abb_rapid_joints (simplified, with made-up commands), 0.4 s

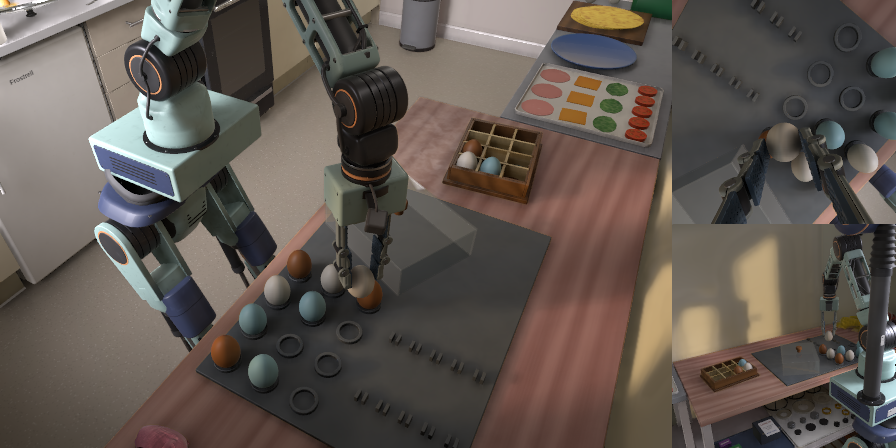R joints 0 29 -22 99 13 54 12, 505 -147 133, 0 -1 -100, -63 -78 0, 38. Torso joints 373. Base. Camera 737 -642 720, -36 65 -67, 87 49 0
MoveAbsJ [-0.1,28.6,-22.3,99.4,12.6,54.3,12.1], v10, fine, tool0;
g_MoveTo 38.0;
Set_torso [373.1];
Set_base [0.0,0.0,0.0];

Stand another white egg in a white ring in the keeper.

MoveAbsJ [-11.1,23.5,-21.5,100.8,9.6,57.6,25.3], v300, fine, tool0;
g_MoveTo 36.5;
Set_base [0.2,0.1,0.0];
